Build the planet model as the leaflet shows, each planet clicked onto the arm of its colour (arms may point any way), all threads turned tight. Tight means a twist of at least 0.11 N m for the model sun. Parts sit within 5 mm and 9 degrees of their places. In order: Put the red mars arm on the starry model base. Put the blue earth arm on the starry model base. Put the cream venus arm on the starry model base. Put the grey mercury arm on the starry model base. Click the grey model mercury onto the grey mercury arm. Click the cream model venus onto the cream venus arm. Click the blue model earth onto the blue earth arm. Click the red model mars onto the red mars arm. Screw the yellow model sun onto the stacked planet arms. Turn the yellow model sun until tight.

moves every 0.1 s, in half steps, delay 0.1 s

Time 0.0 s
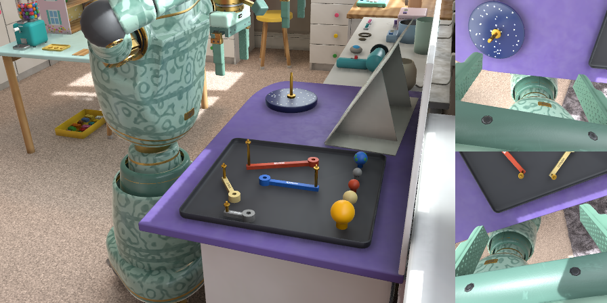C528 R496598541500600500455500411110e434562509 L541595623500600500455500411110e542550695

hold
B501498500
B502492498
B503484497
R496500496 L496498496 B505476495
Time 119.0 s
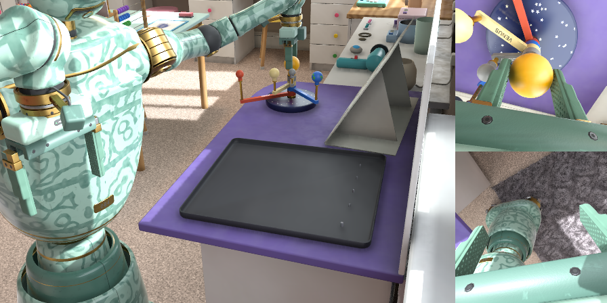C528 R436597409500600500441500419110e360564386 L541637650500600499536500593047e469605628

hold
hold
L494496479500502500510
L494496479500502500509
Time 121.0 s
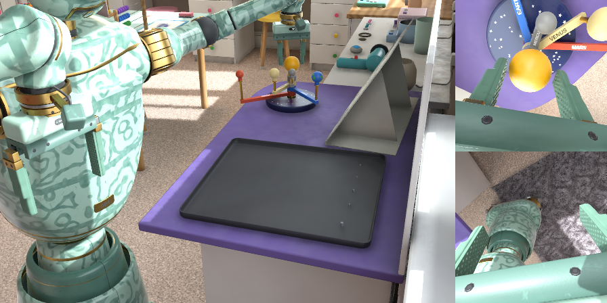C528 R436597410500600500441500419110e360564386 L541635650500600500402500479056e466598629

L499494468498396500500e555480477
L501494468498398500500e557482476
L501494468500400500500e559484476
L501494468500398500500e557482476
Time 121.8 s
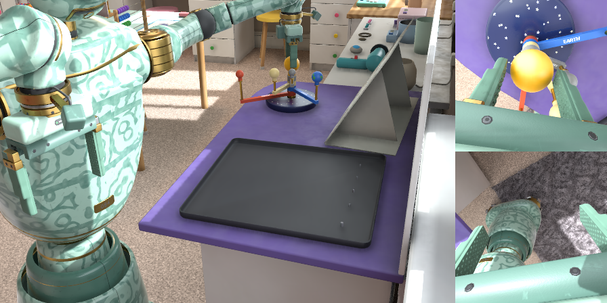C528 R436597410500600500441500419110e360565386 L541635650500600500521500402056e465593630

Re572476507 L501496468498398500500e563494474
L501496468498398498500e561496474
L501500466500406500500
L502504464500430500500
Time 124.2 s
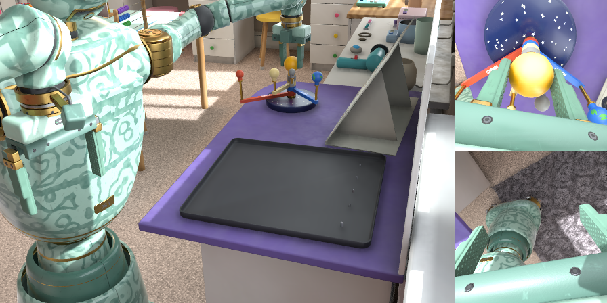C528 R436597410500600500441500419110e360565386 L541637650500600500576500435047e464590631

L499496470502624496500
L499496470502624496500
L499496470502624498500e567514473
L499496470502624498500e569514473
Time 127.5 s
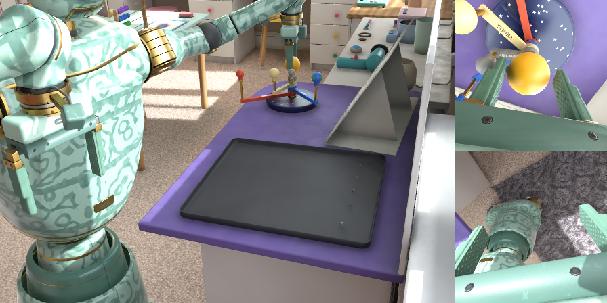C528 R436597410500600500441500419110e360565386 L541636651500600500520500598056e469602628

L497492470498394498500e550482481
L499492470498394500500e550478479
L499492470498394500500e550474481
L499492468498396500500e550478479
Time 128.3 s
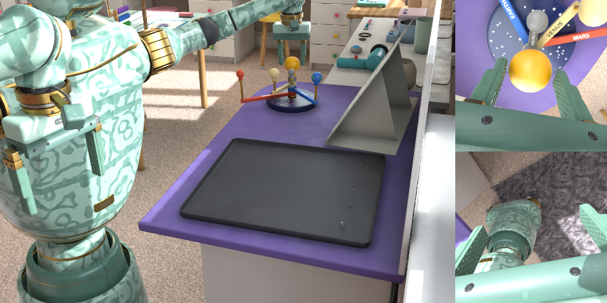C528 R436597410500600500441500419110e360565386 L541636650500600500401500513056e467599629

L501492468498398500500e555478475
L501494466500400500500e553480475
L501494466500398500500e555480475
L501494466498400498500e557480478
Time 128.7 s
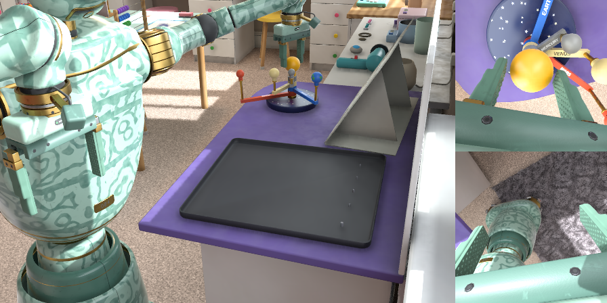C528 R436597410500600500441500419110e360565386 L541636650500600500424500435056e466596630

L501494466498400498500e557488476
L501494466500400500500e559486474
L501496466500400500500e563488474
L501496466498400500500
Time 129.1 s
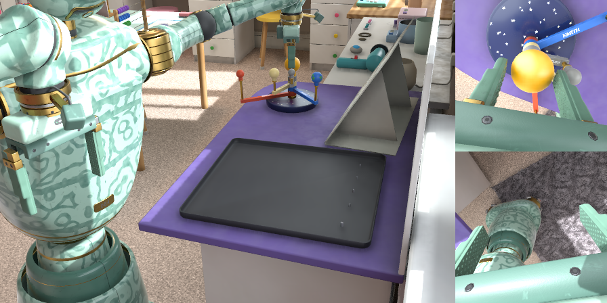C528 R436597410500600500441500419110e360565386 L541636650500600500498500400056e465594630

L501496466498398500500
L501496466498398500500
L501496466500400500500e563498472
L499502466500416500500
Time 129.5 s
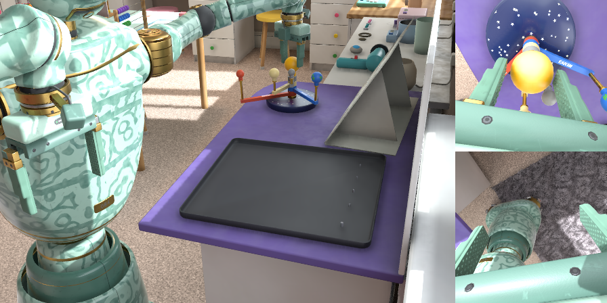C528 R436597410500600500441500419110e360565386 L541636650500600500572500431056e464590630

L502510464500444500500
L501510466500472500500
hold
L499500466500510498500
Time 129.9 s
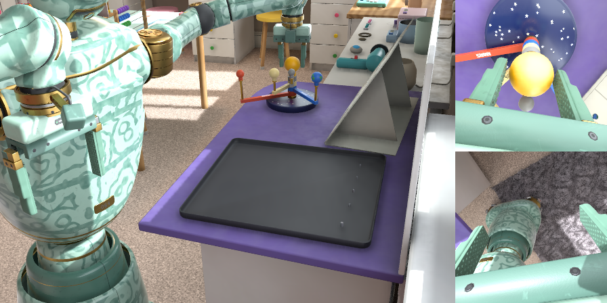C528 R436597410500600500441500419110e360565386 L541637650499600500598501478056e464589630

hold
hold
hold
L501498466500514500486
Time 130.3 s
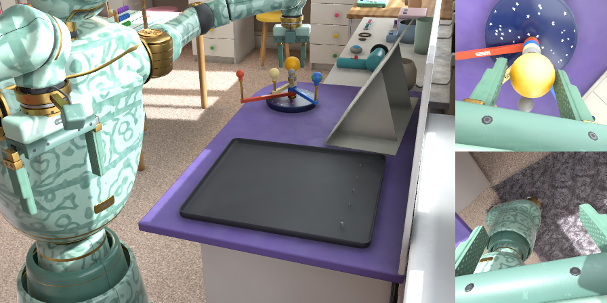C528 R436597410500600500441500419110e360565386 L541638650500600500598500479056e463589630

hold
hold
hold
L499498466500536498500
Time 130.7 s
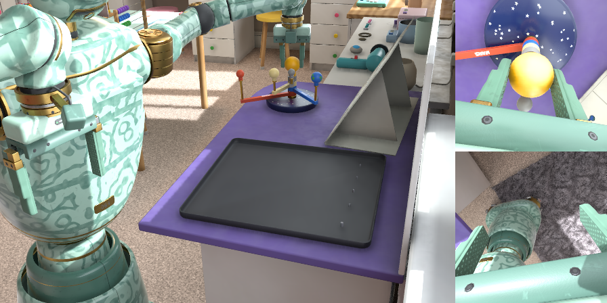C528 R436597410500600500441500419110e360565386 L542637650500600500598500479048e464589630

L499498466500580498492
L499498468502612498500
L499498468502622498500e569522473
L499496468502624496500e567526475
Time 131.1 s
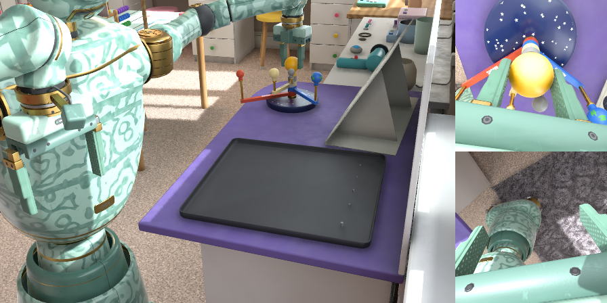C528 R436597410500600500441500419110e360565386 L541638650500600500568500426047e464591630

L501496468500626498500
L501496468502624498500
L501496468502624496500
L501496468502622496500
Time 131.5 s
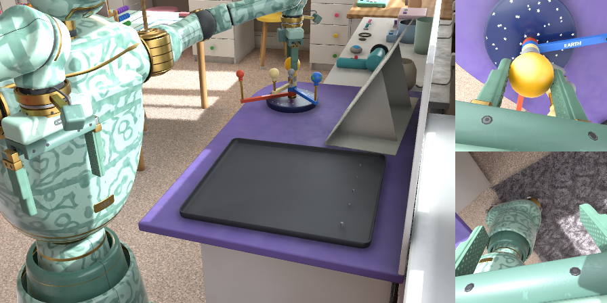C528 R436597410500600500441500419110e360565386 L542638650500600500492500400047e465594630

L499494468502622498500e563506472
L499494470502622498500e565512470
L499494470502620496500
L499494470502620496500
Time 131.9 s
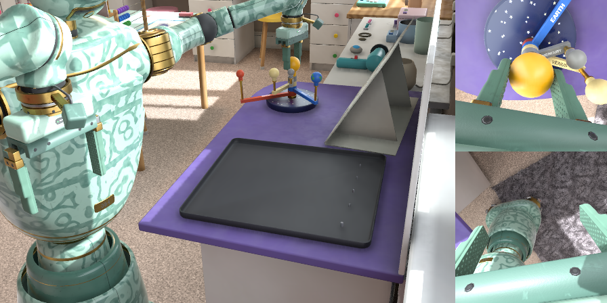C528 R437597410500600500441500419110e360565386 L542638650499600499428499431047e466596630

L499494472502618496500
L497494474502620496500
L496494476501618494500
Re569470509 L494492475501618494500e555506475
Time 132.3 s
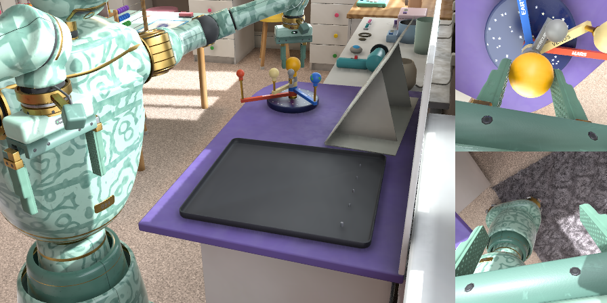C528 R436597410500600500441500419110e360565386 L542638650499600500401499516047e467598629

L494492475501618494500e555508473
L494492475500618496500e555504473
L494492475500620496500
L492492475500620496500
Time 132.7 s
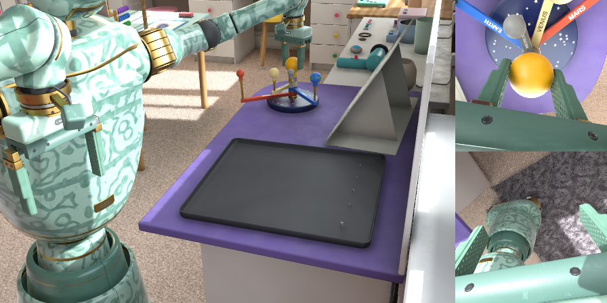C528 R436598409500600500441500419110e360565386 L542638650500600501443499582047e468601628

L492492475500618496500
L492492475500618498500
L492492475502618498500
L492492475502596498500
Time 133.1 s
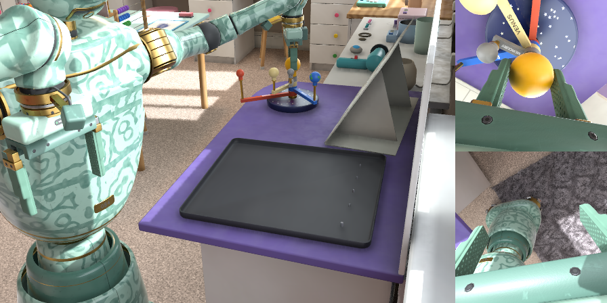C528 R436597409500600500441500419110e360565386 L542638650501600500520500598047e468603628

L492492477502550498500
hold
hold
L492492475500508500500
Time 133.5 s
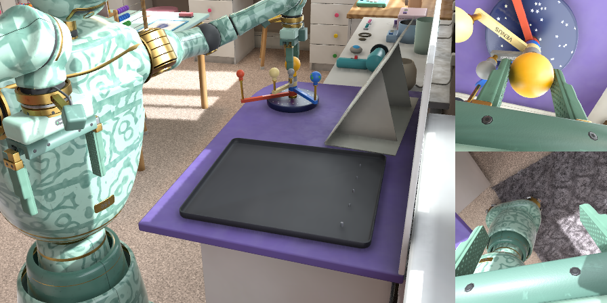C528 R437597410500600500441500419110e360565386 L542638650501600500538500593047e468603628

hold
hold
L490492475502506500510
L491492473502506500509
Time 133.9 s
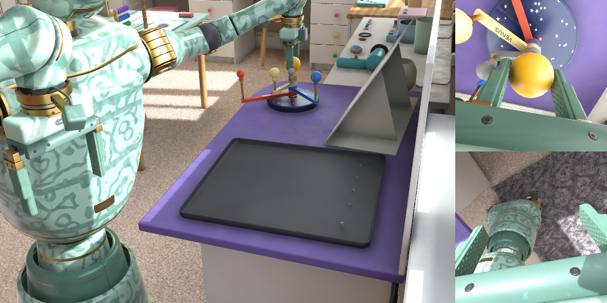C528 R437597409500600500441500419110e360565386 L542638650501600500538500592048e468603628

hold
L501486466498496500500
L503478468498480500500e563480472
L503478468500448498500
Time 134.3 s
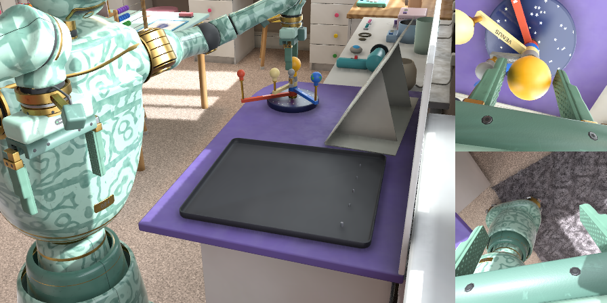C528 R436597410500600500441500419110e360565386 L542637651500600500529500596056e469603628

L499484468500416498500
L497492470498398500500e548472481
L499494470498396500500e548476479
L499492468498394500500e550476479
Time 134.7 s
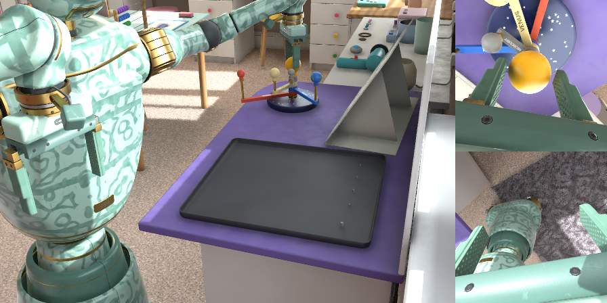C528 R436597410500600500441500419110e360565386 L542636650500600500468500595056e468601628

L499492468498394500500e548476479
L499490468498396500500e551478477
L499492468498396500500e553480477
L501492466500398500500e555480477
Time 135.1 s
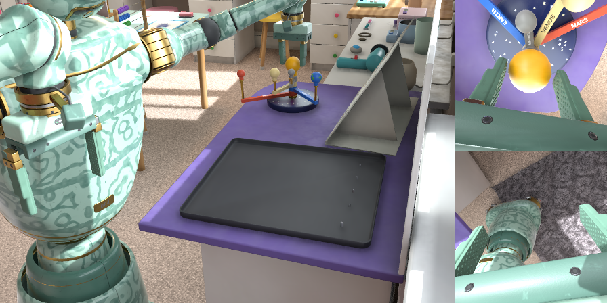C528 R436597410500600500441500419110e360565386 L542636650500600500405500530056e468599629

L501492466500396500500e555480477
L501492466500396498500
L499492466498398498500
L499492466498398500500
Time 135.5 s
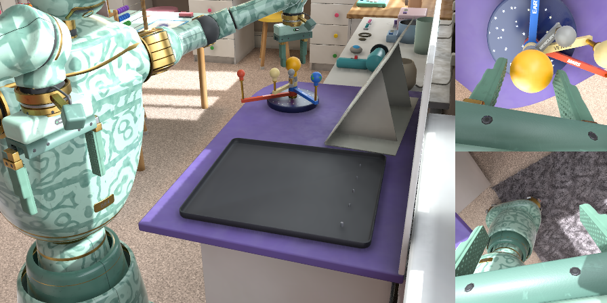C528 R436597410500600500441500419110e360564386 L542636650500600500414500449056e466597629

L502494464498398500500e559480476
L504494464500400500500e561488472
L502494464500398500500e559486474
L502494464498400500500e559488472
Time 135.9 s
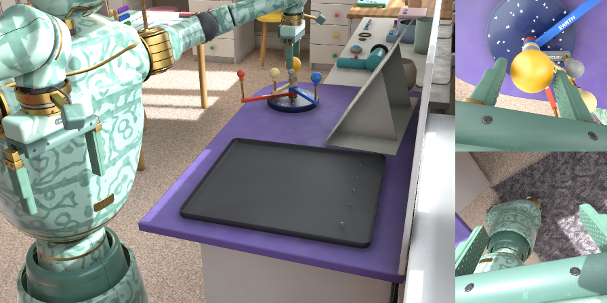C528 R436597410500600500441500419110e360564386 L542636650500600500470500405056e466595630

L502494464498400498500
L502496464500400500500
L504496464500400500500
L501498466498400500500e567498473
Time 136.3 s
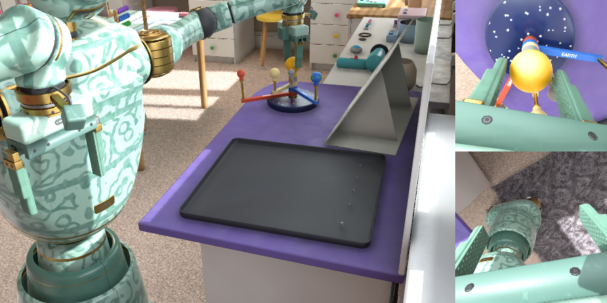C528 R436597410500600500441500419110e360565386 L542636650500600500551500414056e465592630

L501498466498402500500
L502500464500422500500
L502510464500450500500
L502510464500480498500
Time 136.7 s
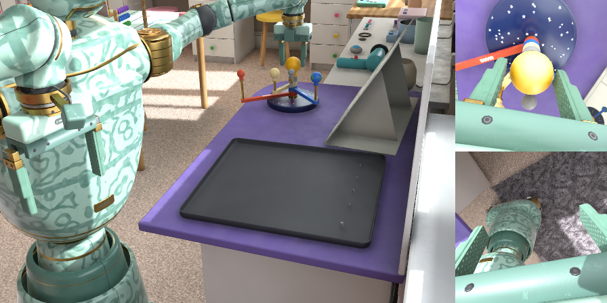C528 R436597410500600500441500419110e360565386 L542637650500600500596500473056e465590630

L502504464500502498500
hold
hold
hold
L500498464500514500495
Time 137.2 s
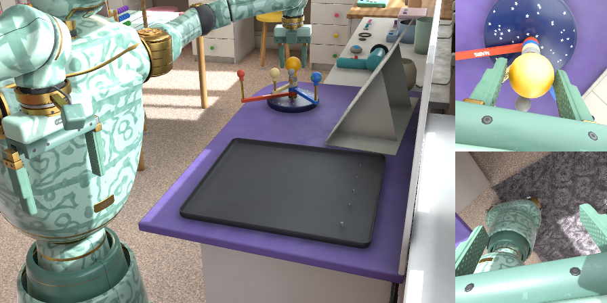C528 R436597410500600500441500419110e360565386 L542638650500600500598500479056e464589630

hold
L502498464500514500495
hold
L500498464502514498495
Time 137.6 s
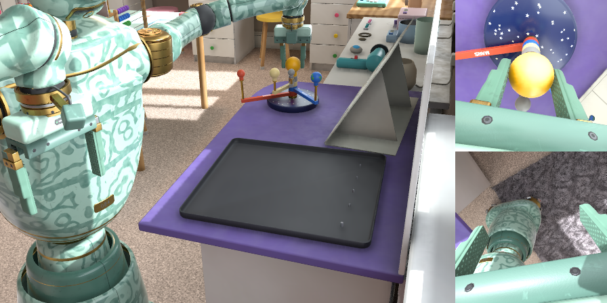C528 R436597410500600500441500419110e360565386 L542638650500600499598500479048e465589630

hold
hold
L499498466500544500500
L501496466500588498500
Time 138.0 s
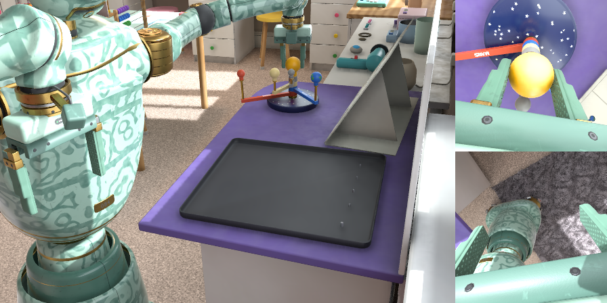C528 R436597410500600500441500419110e360565386 L542638650500600500597500476048e464590630

L501496466500616498500e567518471
L501496466502624498500e567520471
L501496466502624496500e565514472
L501496466502624496500e565508472
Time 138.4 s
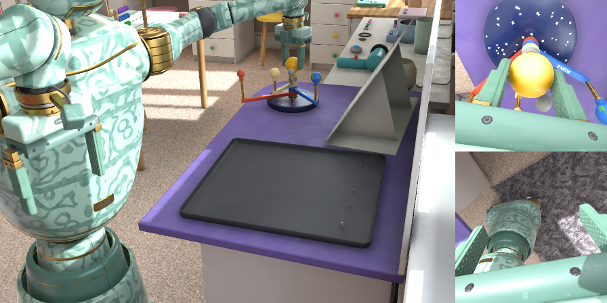C528 R436597410500600500441500419110e360564386 L542638650500600500564500423048e465592630

L501494466502624498500e563504470
L501494466502622498500e567504471
L501494466502624496500e565504472
L501494466502624496500e563504472
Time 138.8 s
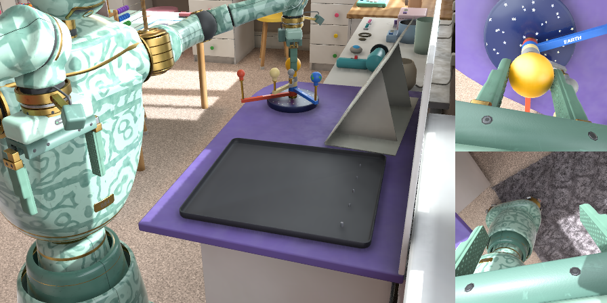C528 R436597410500600500441500419110e360565386 L542638650500600500488500401048e466595630

L501494468502620496500e563502472
L499494468502622496500e563504474
L499492468502622496500
L499492468502620496500
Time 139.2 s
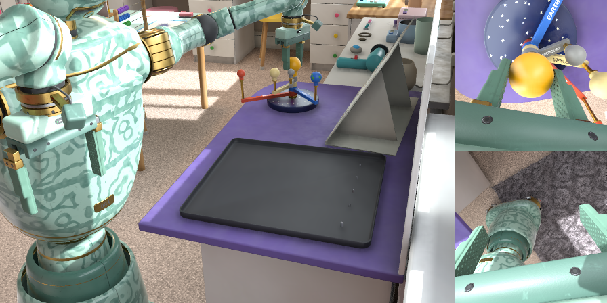C528 R437597410500600500441500419110e360564386 L542638650500600500413500450048e467598629

L499492468502622496500
L499492468502620496500
L499492468500620496500
L499492468500620496500e557500472
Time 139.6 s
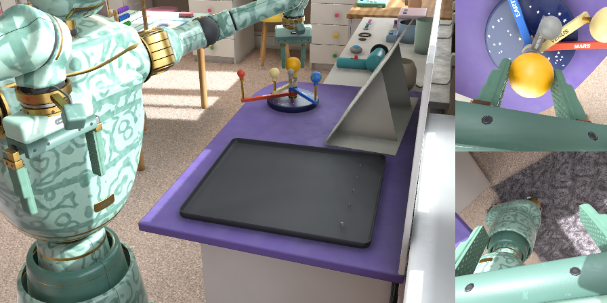C528 R436597410500600500441500419110e360564386 L542638650499600501402499519048e467598629

L497492468500618496500e555500473
L497492470500620496500e555500473
L497490470498620496500
L497490470500620496500
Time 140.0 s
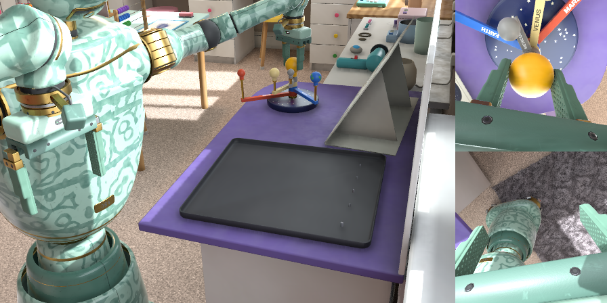C528 R436597410500600500441500419110e360564386 L542638650500600501455499589048e468602628

L497490470500618496500
L495492471502618498500
L495492471502588498500
L497492472500544498500
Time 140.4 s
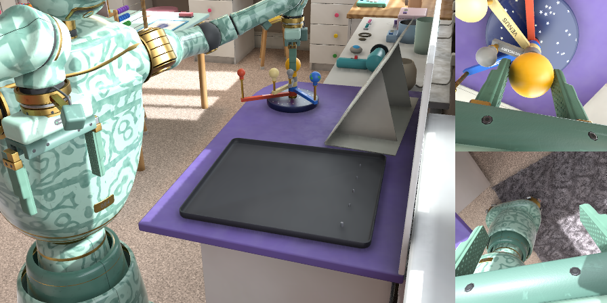C528 R436597409500600500441500419110e360565386 L542638650500600500531500595049e468603628

hold
hold
L497492472500506498510
L497492472500506498509
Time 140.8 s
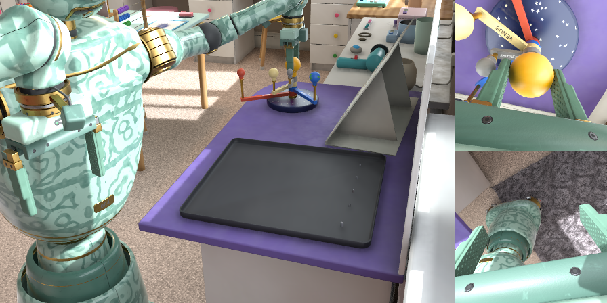C528 R436597409500600500441500419110e360565386 L542638650500600499539500592048e468603628

hold
hold
hold
L497482468
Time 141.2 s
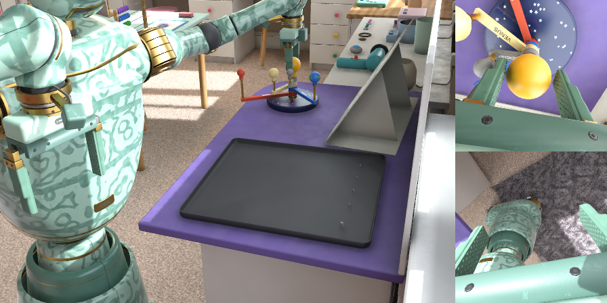C528 R436597410500600500441500419110e360565386 L542638651500600500538500592057e468603628

L495466469500506498500
L495446469502504498500
L495428471502502498500
L493422471500500498500
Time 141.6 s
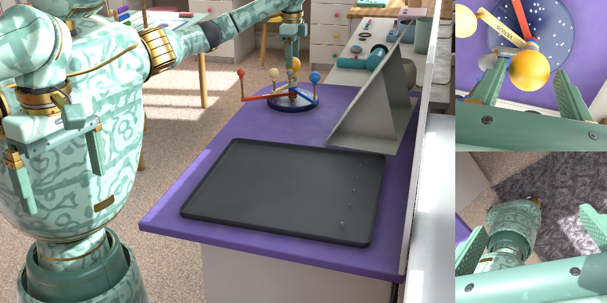C528 R436597410500600500441500419110e360565386 L542633651501600500538500593057e469601628

L493422471498502498500
L493422467498504498500
L495428467500508496500e562454464
L495442465500510496500e560460466
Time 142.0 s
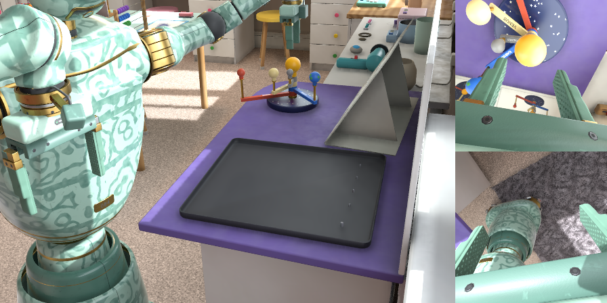C528 R436597410500600500441500419110e360565386 L543619651502600500539499592057e472594627

L495454467e560470464
L497458472e564480460
L499466472499510494500e568488461
hold
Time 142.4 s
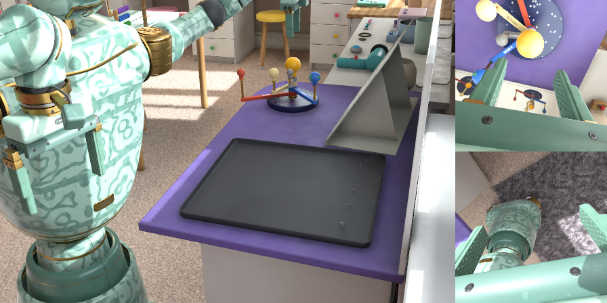C528 R436597410500600500441500419110e360565386 L542610651500600500538500592057e472583627

hold
hold
hold
hold
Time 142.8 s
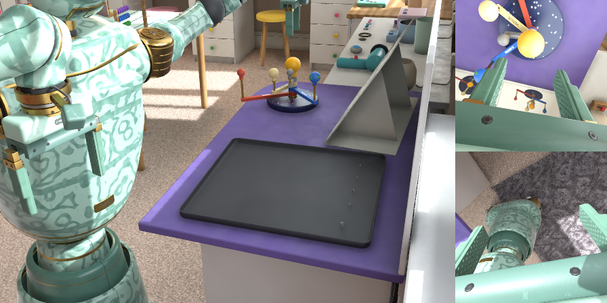C528 R436597410500600500441500419110e360565386 L542610651499600500538500592057e472582627

hold
L499482470
hold
hold
L499484474503510492500
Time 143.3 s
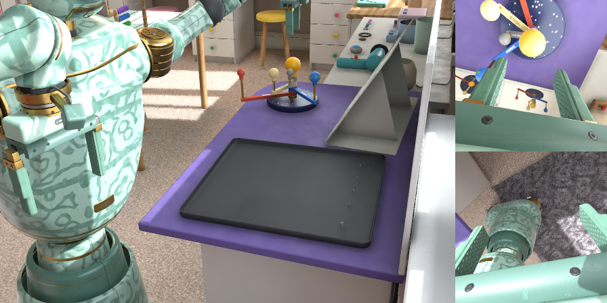C528 R436597410500600500441500419110e360565386 L542609650500600500538500592057e472582627

hold
L498486476
hold
hold
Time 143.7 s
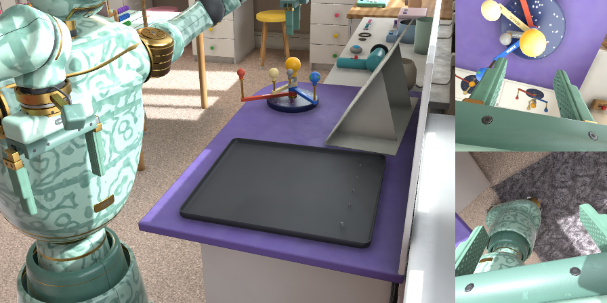C528 R436597410500600500441500419110e360565386 L542609650500600500538500592057e472582627

hold
hold
hold
hold
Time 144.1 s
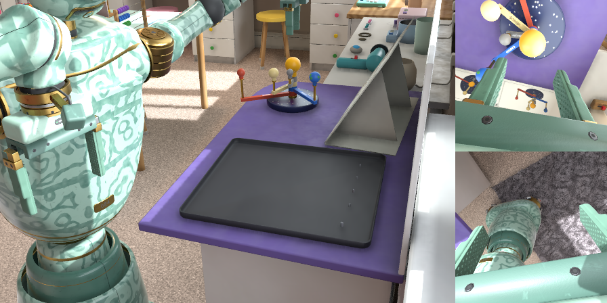C528 R436597410500600500441500419110e360565386 L542609650500600500538500592057e472582627

hold
hold
hold
hold
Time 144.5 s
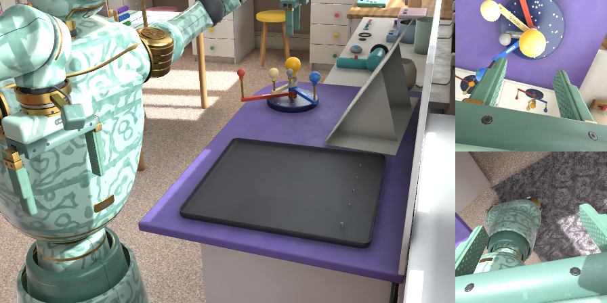C528 R436597410500600500441500419110e360565386 L542609650500600500538500592057e472582627

done
